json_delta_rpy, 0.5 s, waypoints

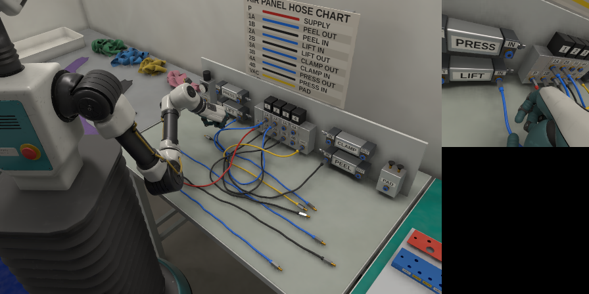R 428 -399 64, 23 6 -97, 22 -98 -1, 7, tips 18 31 106, 18 63 108, 6 43 74, -10 41 66, -21 39 60. Base. Camera -676 -570 854, 77 11 -63, 8 -99 -7

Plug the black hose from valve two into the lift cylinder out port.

{"arm": {"position": {"x": -18.4, "y": 20.2, "z": -23.2}, "rotation": {"roll": -0.4, "pitch": 1.6, "yaw": 21.3}, "thumb": {"thumb_x": -0.1, "thumb_y": 0.1, "thumb_z": 0.0}, "index": {"index_x": 0.0, "index_y": 0.0, "index_z": -0.2}, "middle": {"middle_x": -0.1, "middle_y": 0.2, "middle_z": 0.3}, "ring": {"ring_x": -0.1, "ring_y": 0.1, "ring_z": -0.7}, "little": {"little_x": 0.5, "little_y": 0.0, "little_z": -0.6}}}
